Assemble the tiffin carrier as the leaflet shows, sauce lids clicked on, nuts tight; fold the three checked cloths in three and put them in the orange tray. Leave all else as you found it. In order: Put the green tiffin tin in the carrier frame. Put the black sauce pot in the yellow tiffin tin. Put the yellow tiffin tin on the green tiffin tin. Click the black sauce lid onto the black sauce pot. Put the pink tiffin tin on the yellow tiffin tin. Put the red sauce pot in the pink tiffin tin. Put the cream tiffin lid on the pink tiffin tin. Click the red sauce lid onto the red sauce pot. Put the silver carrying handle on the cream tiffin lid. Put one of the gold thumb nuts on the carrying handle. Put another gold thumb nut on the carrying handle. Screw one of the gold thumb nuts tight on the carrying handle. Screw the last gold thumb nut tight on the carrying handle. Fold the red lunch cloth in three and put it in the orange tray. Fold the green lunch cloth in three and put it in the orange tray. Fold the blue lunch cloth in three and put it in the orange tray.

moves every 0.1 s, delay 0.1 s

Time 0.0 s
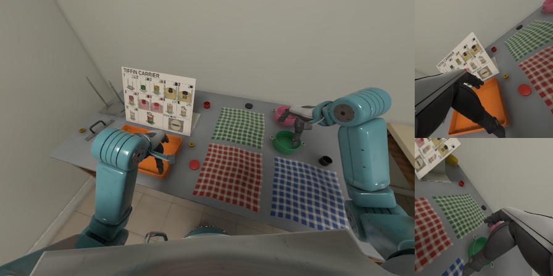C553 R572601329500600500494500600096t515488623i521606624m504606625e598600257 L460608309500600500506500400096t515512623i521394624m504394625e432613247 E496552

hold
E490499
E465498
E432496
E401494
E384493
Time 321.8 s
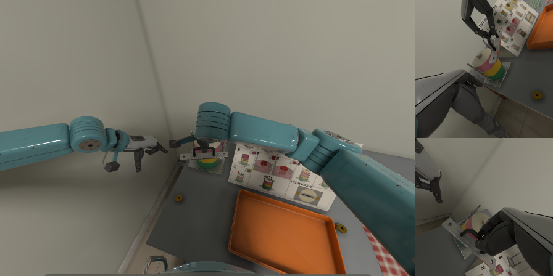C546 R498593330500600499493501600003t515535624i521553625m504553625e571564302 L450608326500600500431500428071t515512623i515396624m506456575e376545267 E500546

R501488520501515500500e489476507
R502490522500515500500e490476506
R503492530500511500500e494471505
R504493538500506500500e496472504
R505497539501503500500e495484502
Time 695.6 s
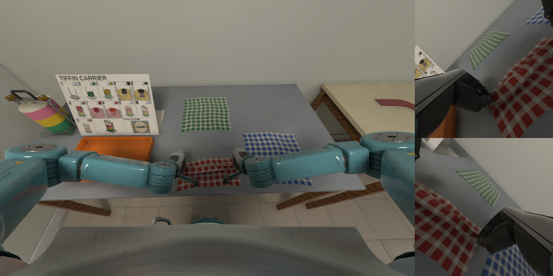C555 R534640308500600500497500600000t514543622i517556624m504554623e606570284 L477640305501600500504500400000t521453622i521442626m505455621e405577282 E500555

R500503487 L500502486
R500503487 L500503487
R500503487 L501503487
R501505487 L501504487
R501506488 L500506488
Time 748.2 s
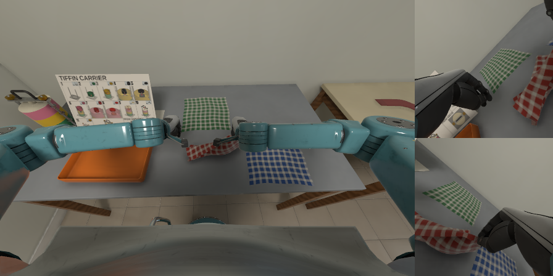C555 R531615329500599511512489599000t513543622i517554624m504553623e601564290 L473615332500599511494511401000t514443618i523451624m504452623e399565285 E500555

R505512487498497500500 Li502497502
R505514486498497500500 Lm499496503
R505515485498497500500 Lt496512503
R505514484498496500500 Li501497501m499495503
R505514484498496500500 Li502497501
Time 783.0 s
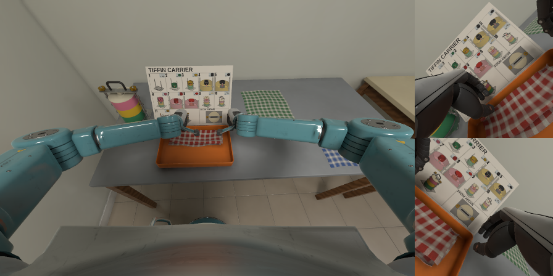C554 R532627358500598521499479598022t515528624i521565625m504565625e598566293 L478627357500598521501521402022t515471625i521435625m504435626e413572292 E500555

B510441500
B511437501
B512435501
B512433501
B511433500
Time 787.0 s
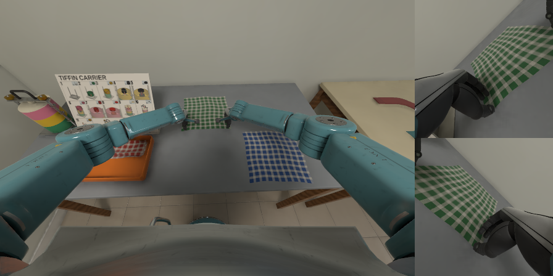C555 R529649377499600500496500600022t515528624i521565625m504566625e574572301 L471649374500600500509500400023t515472625i521435625m504435626e428577297 E500555

R500504501
hold
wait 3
R500501500 L500501500
hold
R500502500 L500502500
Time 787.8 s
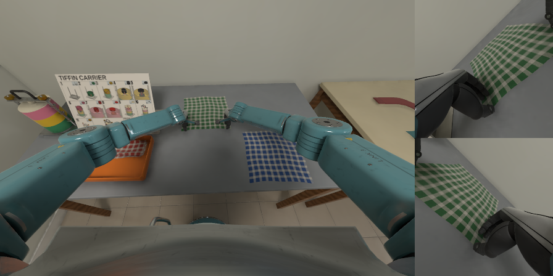C555 R529651378500600500496500600022t515528624i521565625m504566625e572574301 L471651374500600500509500400023t515472625i521435625m504435626e429578296 E500555

R500502500 L500502500
R500502500 L500502500
R500502500 L500502500
R500502499 L500503500
R500502499
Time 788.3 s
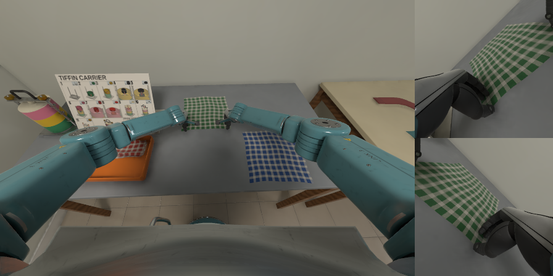C555 R529652378499600500496500600022t515528624i521565625m504566625e572574301 L471652374500600500509500400023t515472625i521435625m504435626e429578296 E500555

R500500500i500501500 L500500500i500499500
hold
Lm500499500
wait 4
R500501500 L500501500
R500502500 L500502500
hold
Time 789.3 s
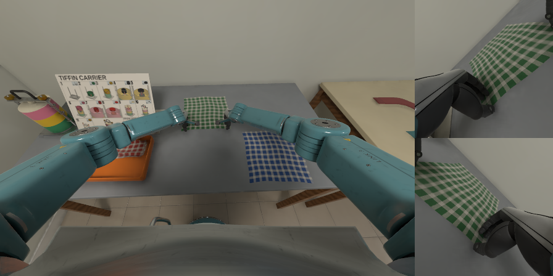C555 R529652378499600500496500600022t515528624i521565625m504566625e572574301 L471652374500600500509500400023t515472625i521434625m504434625e429578296 E500555

R500503500 L500503500
hold
Rt500501500i500499500m500499500 Lt500498500i500501500m500502500
R500504500t500503500 Lt500496499m500501500
Rt501510498i500494499m500497500 Lt501491498i500505499m500502499
Rt502517495i499490497m500495498 Lt502486496i500508498m500504499
R500503500t502517495i499490497 Lt501486496i500509498m500504499
Rt501515495i500491497m500495499 L500503499t502482493i499512496m500507498
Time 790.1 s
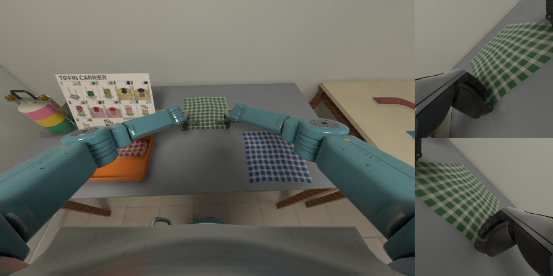C555 R529652378499600500496500600010t516536623i521560624m504563624e571574301 L471652374500600500509500400012t516465623i521439624m504437624e430579297 E500555

R501502499 Lt501487495
Rt500508497 Lt501492497i499507497
R501503500t500505499i499494499 L499503500t500496499i500505499m500501500
R500504500t500501500i499496499 L499504500t500499500i500503499
Rt499500500m500499500
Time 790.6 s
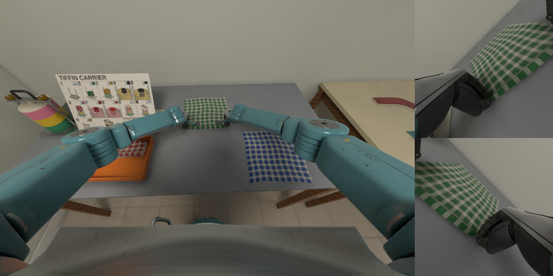C555 R529652378499600500496500600000t517543621i521558624m504559623e571575301 L471652374500600500509500400000t516457620i520442624m504441624e430579296 E500555

R501504500t500502500i500496499 Lt500497500i500504499
Rt500504499i500496499 Lt500496499i500505499m500502500
Rt501511496i500491497m500497499 L499503499t501488496i500510497m500504499
Rt502516493i499488496m501495499 Lt502482492i499513495m500506498
Rt502520490i499485494m501494498 Lt502480491i499515494m501507497
R501504499t502521490i499484494 Lt502479490i499516493m501508497
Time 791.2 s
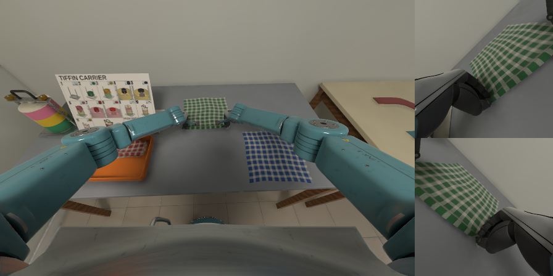C555 R528652378499600500496500600000t516543622i520557624m504554622e571575301 L471652374500600500509500400000t516457621i521443624m504443624e429579296 E500555

Rt503522490i500483493m500497499 Li499517493
Lt502479490
Rt502522489i499482492m500497499 Lt502478490i499518493m500507497
hold
Ri496483493m500496499 Lt503478489m500508496
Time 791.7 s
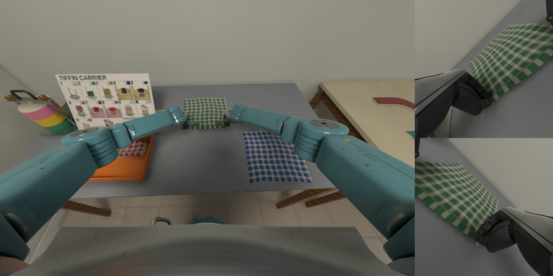C555 R529652378499600501496499600000t514547621i524555624m505552622e571575301 L471652374500600500509500400000t515457622i519442624m505444624e429579297 E500555

Rt504516492i497487494 Lt503477489i501519492
Ri497491496
Rm500495498
Rt504515492i497491495
Ri499489495m501494498
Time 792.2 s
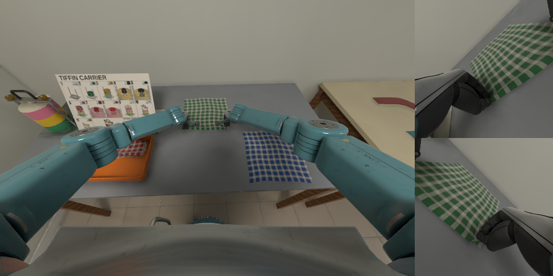C555 R528653378499600500496500600000t512551619i520548622m504553623e571575301 L471652374500600501509500400000t516457622i521442625m504444624e429579296 E500555

hold
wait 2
R501500500t505516492 L499503500
R501497500t502490505i500506503m500502502 L499500500
R501497501t502493505i500503503m500499502 L499499499
Rm500498502
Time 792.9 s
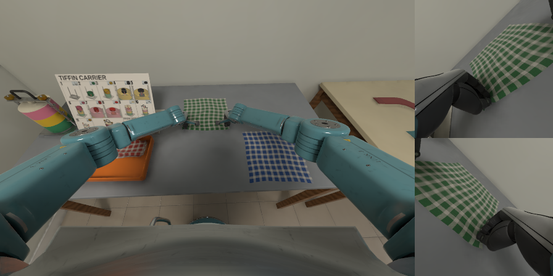C555 R529652378500600500496500600000t512549621i521550624m504554624e572574301 L471652374500600500509500400000t516457622i521442625m504445624e429578296 E500555

R500499500t503496504i500498501m500496501 L500500500m500508497
Rt503498503i500496500m500494500
Rt503499502m500493499
Rt504506497i499491496m501492496 Li499520491
Rt505520491i497483492m501488494 Lt502476488
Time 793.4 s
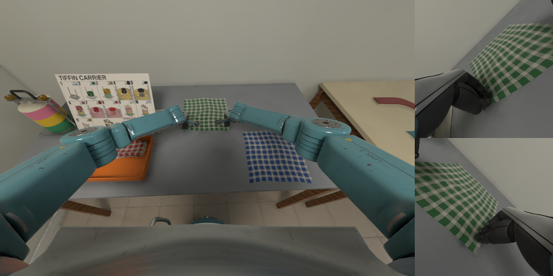C555 R529651378500600500496500600000t512548624i522549625m503551627e572574301 L471652374500600500509500400000t516457622i521442625m504445624e429578296 E500555

Rt506530485i496478489m502485492
hold
Lm501506497
hold
hold
hold
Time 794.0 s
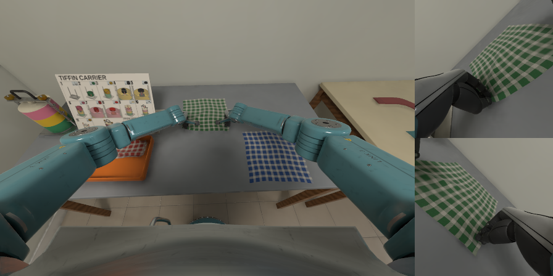C555 R529652378500600500496500600000t512551623i522546624m503550626e572574301 L471652374500600500509500400000t518456622i523442625m505449622e429578296 E500555

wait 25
R500499500 L500500500
R500497500t505518491i498489494m502492495 L500499500
R500495500t503494500i500506501m501505499 L500498500
R499494499t503480502i500515502m500510498 L500498500
R498494498t503477502i501519502m501512499 L500497500
R497495497t504478503i501515502 L500497500
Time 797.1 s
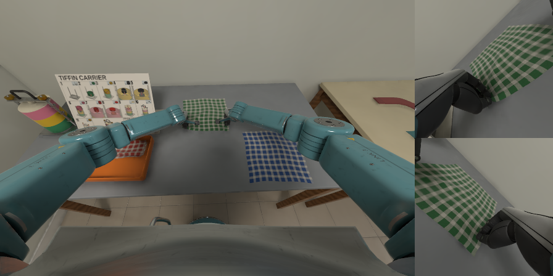C555 R528649377500600500496500600001t512541623i521555625m503559625e574573301 L471651374500600500509500400000t518456622i523442625m505450622e428578296 E500555

R495497496t503487501i500511500m501507500 L500497501
R495498496 L500497500
R496498496t500498500 L500498500
R497498497i500501500 L500498500
R498499499
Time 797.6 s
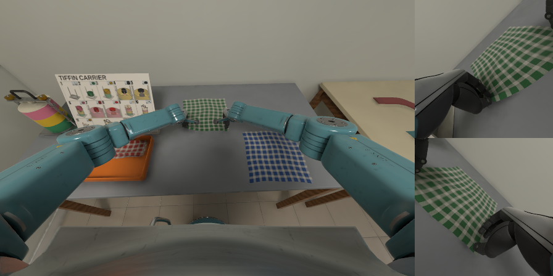C555 R527648375500600500496500600023t515528624i521566625m504566625e575573301 L471649374500600500509500400000t518456622i523442625m505450622e428578296 E500555

hold
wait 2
R500503500
R500507500
R500508501
R501507501
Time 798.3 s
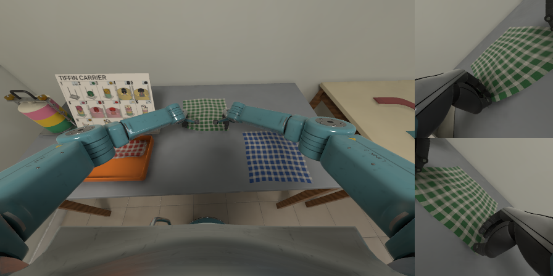C555 R526649375500600500496500600023t515527624i521566625m504566625e574574301 L471649374500600500509500400000t518456622i523442625m505450622e428578296 E500555

R501505500
hold
hold
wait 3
R500501500
hold
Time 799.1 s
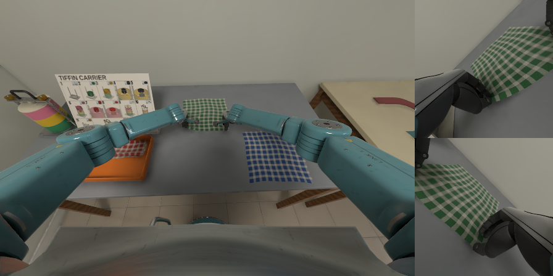C555 R526651375500600500496500600023t515527624i521566625m504566625e573575300 L471649374500600500509500400000t518456622i523442625m505450622e428578296 E500555

R500502500
R500502500
R500502500
R499502500
hold
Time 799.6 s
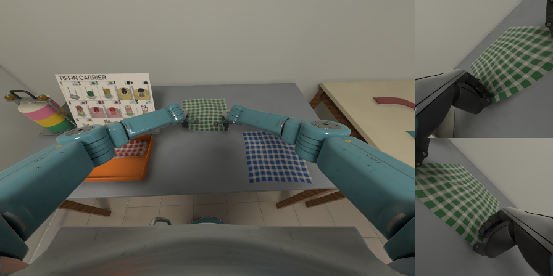C555 R526652376500600500496500600023t515527624i521566625m504566625e572575300 L471649374500600500509500400000t518456622i523442625m505450622e428578296 E500555

R500502500
hold
R500500500
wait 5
R500501500
R500502500
R500503500
hold
hold
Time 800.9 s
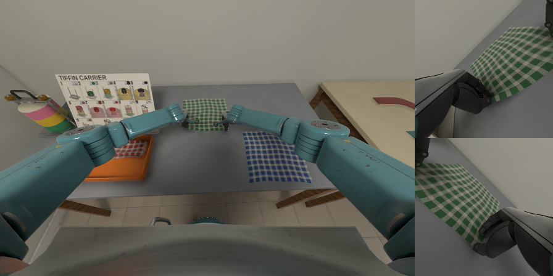C555 R526652376499600500496500600023t515527624i521566625m504566625e572575300 L471649374500600500509500400000t518456622i523442625m505450622e428578297 E500555

hold
Rt501502499
Rt501508498i500497499m500498499
Rt501514497i499493498m500496499
R500503499t502518495i499490497m500495498
R500503499t501513496
Rt500506498i500496499m500498500
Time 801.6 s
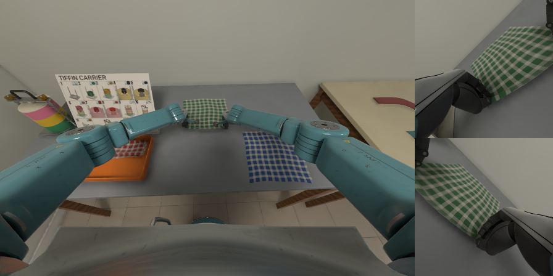C555 R526652376499600500496500600003t516542621i521558623m504561623e572575300 L471649374500600500509500400000t518456622i523442625m505450622e428578296 E500555

R500502500t500498501i500500501m500500501
R501503500t500496502i500501502
Rt499494502i500502501m500501501
Rt499495502i500503501m500501501
Rm500501501
Rt500495502i501504502m500502502
Ri501505502m500503502
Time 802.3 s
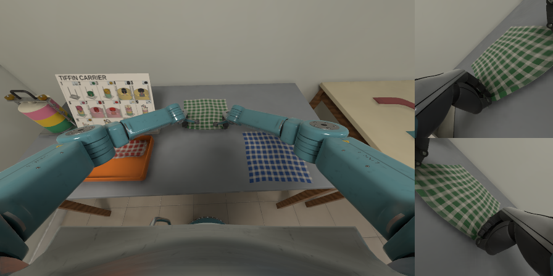C555 R526652376499600500496500600006t516538623i521559624m504560624e572575300 L471649374500600500509500400000t518456622i523442625m505450622e428578297 E500555

R500503499t500500501i500501501m500501501
Rt500506498i500498499m500499500
Rt500505499
Rt501508498i500496499m500498500
Rt501508498i500495499m500498500
Rt502514494i499491497m500496499
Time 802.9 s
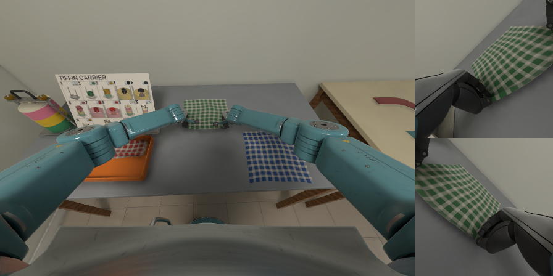C555 R526652376499600500496500600001t516542622i521558624m504559624e572575300 L471649374500600500509500400000t518456622i523442625m505450622e428578297 E500555

R501503499t502515493i499489496m500494498
Rt503521490i499485494m501493497
Rt503522489i499484493m501493497
R501504499
Rm500493497
Rt504522489i501483493
hold
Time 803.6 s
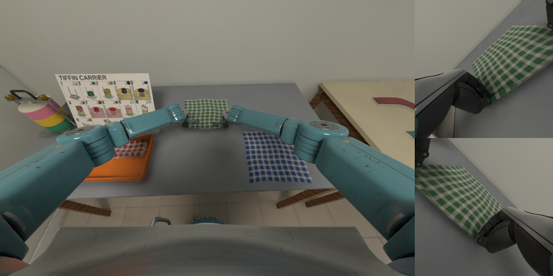C555 R526652376499600500496500600000t515543622i519558624m505557624e572575300 L471649374500600500509500400000t518456622i523442625m505450622e428578297 E500555

Rm500492497
R500503499
Rt502523489
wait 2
R500500499 L500497501
R500495499i497483493 L500493501
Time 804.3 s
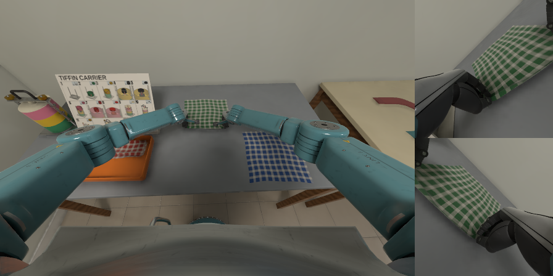C555 R526652376499600500496500600000t516543622i523557624m504558624e572575300 L471649374500600500509500400000t518456622i523442625m505450622e428578297 E500555

R500489499 L500487499
R500483499 L500483497
R501479497t503524488m501492496 L500480495
R500477494 L501479494
R501476493 L500478493
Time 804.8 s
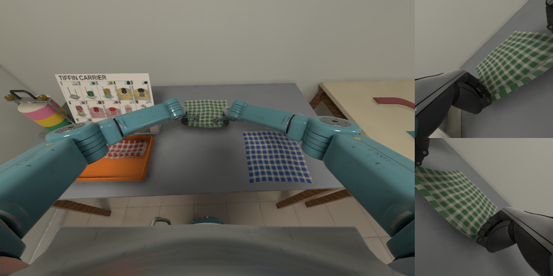C555 R526645374499600500496500600000t516543622i521557624m504557624e576573301 L471641372500600500509500400000t518456622i523442625m505450622e424575297 E500555

R501476493i499482492 L500477492
R500477492 L500477492
R500477492e512487502 L501477492e490489502
R501476493 L501477492
R501476492 L501478492
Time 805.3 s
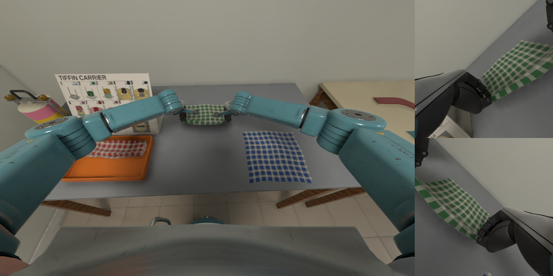C555 R527632370500600500496500600000t516543622i521557625m505557624e584567301 L472629368500600500509500400000t518456622i523442625m505450622e418571297 E500555

R500477491 L500479490
R500478490 L500478489
R501479489 L500479488
R500479488 L501480488
R501479487 L501480487
